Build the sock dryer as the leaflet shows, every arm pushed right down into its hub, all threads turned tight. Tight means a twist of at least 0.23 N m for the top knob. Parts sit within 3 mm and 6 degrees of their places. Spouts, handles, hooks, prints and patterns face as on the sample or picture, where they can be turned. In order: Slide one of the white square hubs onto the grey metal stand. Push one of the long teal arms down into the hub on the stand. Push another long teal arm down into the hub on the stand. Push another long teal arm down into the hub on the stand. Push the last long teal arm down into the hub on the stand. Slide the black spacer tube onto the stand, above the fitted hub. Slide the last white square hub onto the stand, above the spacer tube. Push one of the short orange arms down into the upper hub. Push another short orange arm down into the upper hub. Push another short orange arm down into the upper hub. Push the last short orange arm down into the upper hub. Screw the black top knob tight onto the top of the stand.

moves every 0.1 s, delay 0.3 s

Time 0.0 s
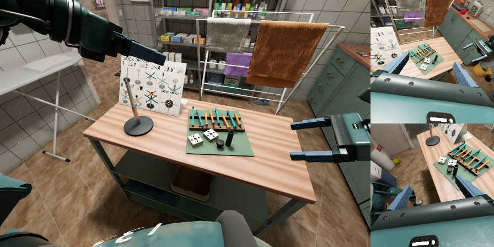C542 R568573317427556539548502588110e619579231 L478526338569549553561500421110e381543295 E515542

hold
B500501501
B501504502
B503507504
B505511506
B506515508
B507518510
B509521512
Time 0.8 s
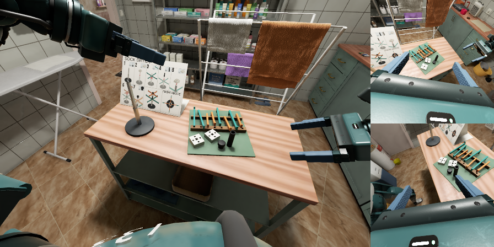C542 R568573317427556539548502588110e619579232 L478525338569549553561500421110e381543295 E515542

B510524514
B511527515
B511529516
B512532518
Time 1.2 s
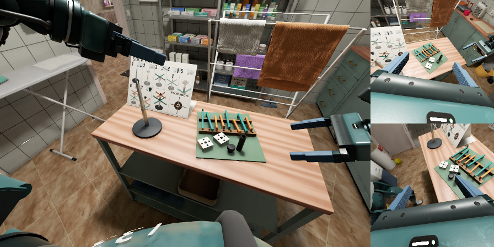C542 R568573317427556539548502588110e619579232 L478525338569549553561500421110e381543295 E515542

B513534519
B514535520
B514537521
B514538521
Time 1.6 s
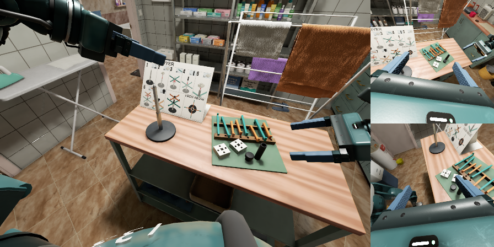C542 R568573317427556539548502588110e619579232 L478525338569549553561500421110e381543295 E515542

B515538521
B515538522
B515538522
B515538522
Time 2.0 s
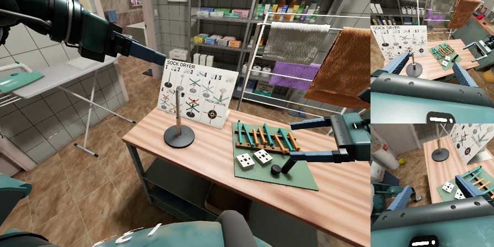C542 R568573317427556539548502588110e619579231 L478526338569549553561500421110e381543295 E515542

B514537521
B514536520
B514535519
B513533519
